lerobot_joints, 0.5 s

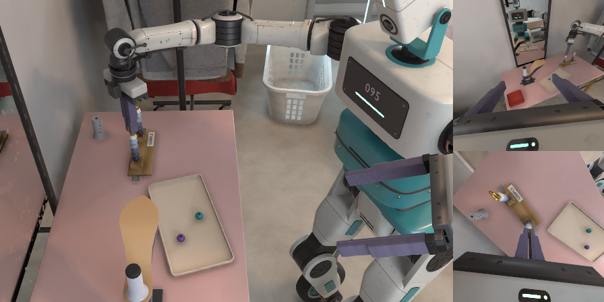R joints 85 42 -74 52 -101 97 168, 591 -412 932, 0 0 -100, -34 94 0, 4. L joints 32 69 23 122 -74 86 5, 416 288 1227, 66 -57 -48, -63 -77 5, 128. Torso joints 348. Base. Camera 793 652 1774, -32 -68 -66, -91 41 1
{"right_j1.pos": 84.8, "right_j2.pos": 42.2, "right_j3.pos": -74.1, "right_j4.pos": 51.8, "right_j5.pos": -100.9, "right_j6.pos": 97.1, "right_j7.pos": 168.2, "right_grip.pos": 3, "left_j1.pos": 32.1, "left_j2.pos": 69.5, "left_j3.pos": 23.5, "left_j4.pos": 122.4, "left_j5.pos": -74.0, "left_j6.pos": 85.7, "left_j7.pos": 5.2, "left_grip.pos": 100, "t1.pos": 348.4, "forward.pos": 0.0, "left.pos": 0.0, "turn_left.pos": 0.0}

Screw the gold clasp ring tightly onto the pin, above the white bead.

{"right_j1.pos": 84.8, "right_j2.pos": 42.3, "right_j3.pos": -74.1, "right_j4.pos": 51.8, "right_j5.pos": -100.8, "right_j6.pos": 97.0, "right_j7.pos": 168.2, "right_grip.pos": 28, "left_j1.pos": 32.1, "left_j2.pos": 69.5, "left_j3.pos": 23.5, "left_j4.pos": 122.4, "left_j5.pos": -74.0, "left_j6.pos": 85.7, "left_j7.pos": 5.2, "left_grip.pos": 100, "t1.pos": 348.4, "forward.pos": 0.0, "left.pos": 0.0, "turn_left.pos": 0.0}
